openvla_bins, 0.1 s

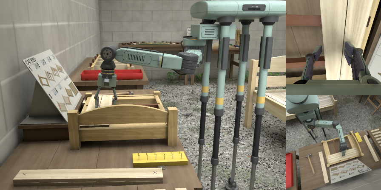R -178 46 1311, -10 96 25, -99 -8 -10, 68. Base. Camera 489, -1 -96 -26

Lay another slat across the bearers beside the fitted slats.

128 122 126 128 128 128 144 128 128 128
